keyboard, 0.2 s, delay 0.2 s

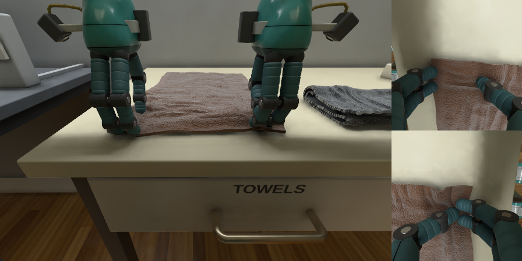R 99 110 233, 1 100 0, 0 0 -100, 0, tips 0 -6 141, 12 7 144, -12 8 144. L -97 109 239, 1 100 0, 1 0 100, 51, tips 0 35 146, 12 -33 147, -12 -34 147. Base. Head 0 30. Camera 928, 0 50 87, 100 0 0

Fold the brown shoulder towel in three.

R> z42 thumb 0 -7 1 index 0 7 1 middle 0 8 1 L> r1 x1 thumb 0 -1 0 index 0 3 1 middle 0 2 1
